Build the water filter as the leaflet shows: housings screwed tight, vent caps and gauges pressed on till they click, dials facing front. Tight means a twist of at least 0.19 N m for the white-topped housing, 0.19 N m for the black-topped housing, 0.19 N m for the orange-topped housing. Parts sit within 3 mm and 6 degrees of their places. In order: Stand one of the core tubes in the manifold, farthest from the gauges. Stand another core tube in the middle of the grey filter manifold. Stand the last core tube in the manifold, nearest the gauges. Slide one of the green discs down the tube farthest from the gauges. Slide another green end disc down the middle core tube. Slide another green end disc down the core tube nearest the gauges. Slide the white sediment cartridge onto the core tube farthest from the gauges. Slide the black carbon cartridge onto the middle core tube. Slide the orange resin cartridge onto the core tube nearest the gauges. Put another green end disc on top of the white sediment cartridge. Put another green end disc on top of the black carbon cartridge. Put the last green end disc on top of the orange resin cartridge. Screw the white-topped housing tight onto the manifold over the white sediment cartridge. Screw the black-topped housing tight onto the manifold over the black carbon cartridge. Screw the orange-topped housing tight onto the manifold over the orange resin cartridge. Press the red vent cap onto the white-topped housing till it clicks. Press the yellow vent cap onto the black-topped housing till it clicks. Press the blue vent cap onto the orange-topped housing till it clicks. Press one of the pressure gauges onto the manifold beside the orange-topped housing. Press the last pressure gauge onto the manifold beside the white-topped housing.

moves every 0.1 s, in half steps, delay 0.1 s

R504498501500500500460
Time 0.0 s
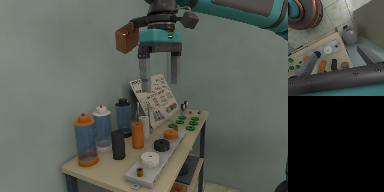C512 R511518362500600500435500424110

R503500511500502500460
R502504530500506500460
R499512566500512500460
R496522607500520500468
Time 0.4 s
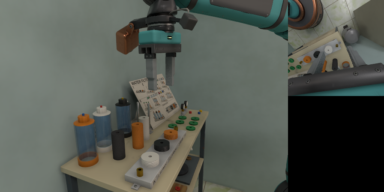C512 R510518364500600500434500425052

R494530640500526500500
R495534659500530500500
R495536665502532501500
R494536669502532501500
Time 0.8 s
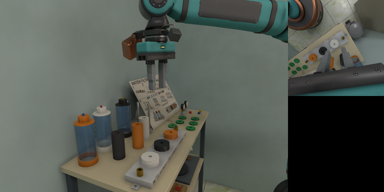C512 R509524389501600499423500437030

R493536671502532501500
R493536671502532501500
R493536671502532501500
R495536672502532501500
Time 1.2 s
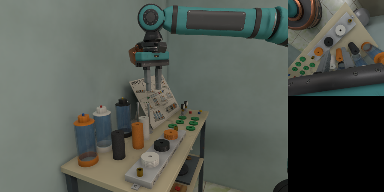C512 R507530413500600499413500450030

R495538672504532501500
R493538671504532501500
R493538671502532499500
R493536671502532501500
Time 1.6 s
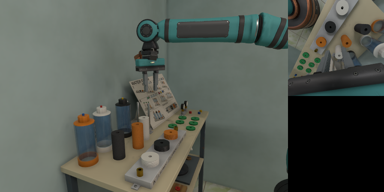C512 R505537444500600499405500468030

R493540671502532499500
R495542667502532501500
R494554648502528501500
R495570617502522501500
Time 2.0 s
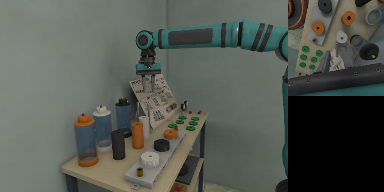C512 R504544471500600499401500486030

R498576577
R500566542
R501544517
R503522505502502501500
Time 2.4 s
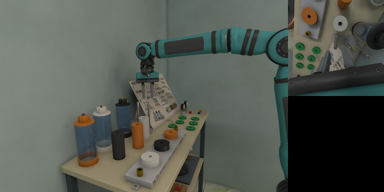C512 R503555481500600499400500491030

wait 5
R502496499
hold
hold
R502496499
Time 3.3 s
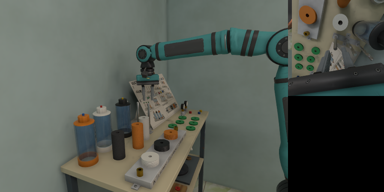C512 R503556481500600500400500492030

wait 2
R502510499
R504522499
R505538497
R505546497
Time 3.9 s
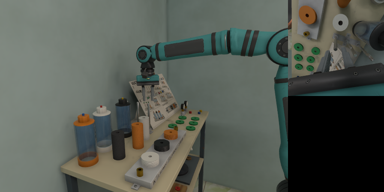C512 R503558481500600500400500492030

R503544497
R502536499
R502520499
R504508499501500498470
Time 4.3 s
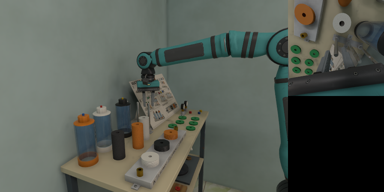C512 R504565481500600500400500492030

hold
hold
hold
R502496501
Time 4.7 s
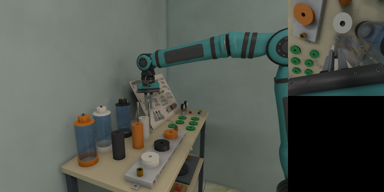C512 R504566481501600500400501492011

R502482501
R502464501
R502440499
R505426491
R516428467
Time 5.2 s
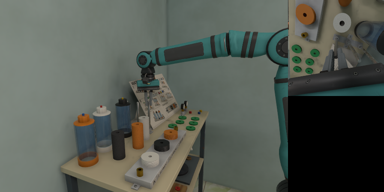C512 R504562481501600500400501492011

R527440437
R540458399
R542474371
R535482352
